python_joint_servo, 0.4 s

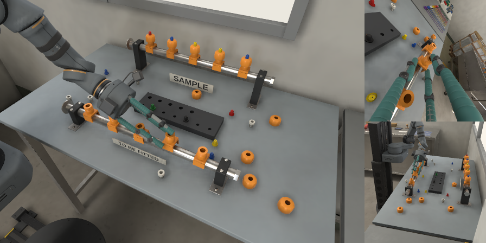R joints -43 93 30 126 -141 54 -126, 369 -389 102, 0 -89 -45, 0 -45 89, 43. Torso joints 675. Base. Camera -5 -618 600, 64 30 -71, 43 -90 1
arm.servo_j([-0.748, 1.620, 0.526, 2.192, -2.467, 0.943, -2.194])
arm.gripper.move(0.043)
torso.move(0.675)
base.move(0.000, 0.000, 0.000)

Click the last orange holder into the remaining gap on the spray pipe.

arm.servo_j([-0.751, 1.630, 0.577, 2.176, -2.486, 0.934, -2.162])
arm.gripper.move(0.030)
torso.move(0.674)
